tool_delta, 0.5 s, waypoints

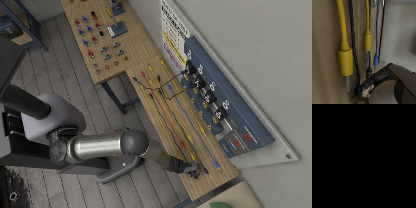R 114 1009 15, 30 74 -60, 89 0 45, 1, tips 12 31 104, 13 52 105, 5 37 60, -8 34 53. Base. Camera 1819, -8 92 38, 100 8 0

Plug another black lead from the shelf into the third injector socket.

R478517431486501482499t500505499i501491498m500500496r500500496
